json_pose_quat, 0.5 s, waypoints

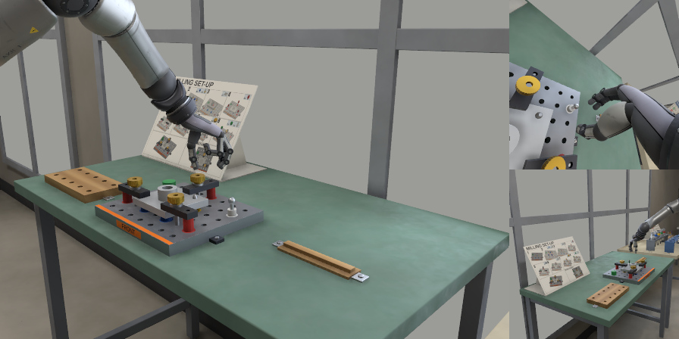R 439 -471 148, 0 0 -100, 51 -86 0, 39, tips 12 13 105, 20 65 106, 5 66 105, -8 33 55. Base. Camera -479 -826 421, 93 25 -28, 27 -96 0
{"arm": {"position": [0.439, -0.471, 0.148], "rotation": [0.002, -0.965, -0.263, -0.001], "gripper": 0.039, "thumb": [0.012, 0.013, 0.105], "index": [0.020, 0.065, 0.106], "middle": [0.005, 0.066, 0.105], "ring": [-0.008, 0.033, 0.055]}, "base": [0.000, 0.000, 0.000]}

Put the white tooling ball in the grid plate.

{"done": true}
